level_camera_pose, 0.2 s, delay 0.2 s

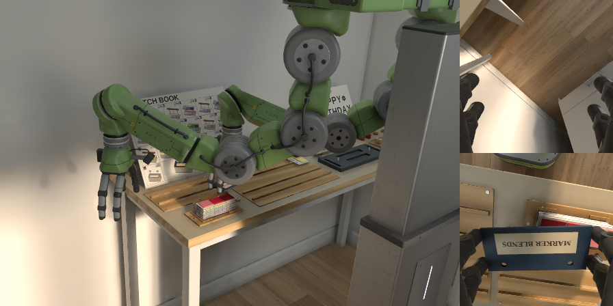R 28 620 1256, 1 100 1, -66 1 -75, 116, tips 19 -66 147, 18 66 147, -18 66 147, -18 -66 147. L -251 567 1012, 0 100 0, -13 0 -99, 126, tips 18 72 147, 18 -72 147, -18 -71 147, -18 71 147. Base. Camera 711, 2 39 92, 100 -4 0
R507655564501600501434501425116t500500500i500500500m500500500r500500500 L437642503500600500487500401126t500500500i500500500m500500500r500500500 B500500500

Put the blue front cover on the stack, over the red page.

R496658555500600501421500439102t500504501i500493501m500491502r500509502
